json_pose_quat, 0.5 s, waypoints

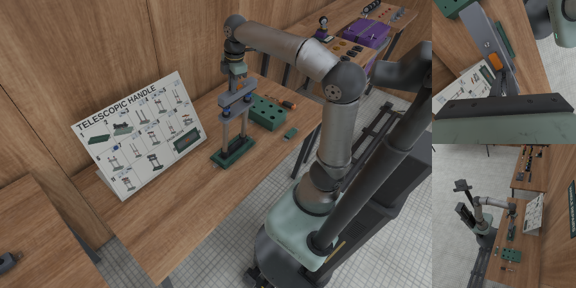R 461 37 1065, 0 0 -100, -93 38 1, 8. Base. Camera -46 653 1633, 46 -49 -74, -72 -69 0
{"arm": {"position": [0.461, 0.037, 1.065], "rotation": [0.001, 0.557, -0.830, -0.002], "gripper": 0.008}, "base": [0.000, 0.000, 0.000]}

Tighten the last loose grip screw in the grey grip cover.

{"arm": {"position": [0.460, 0.037, 1.066], "rotation": [0.001, 0.415, -0.910, -0.002], "gripper": 0.000}}
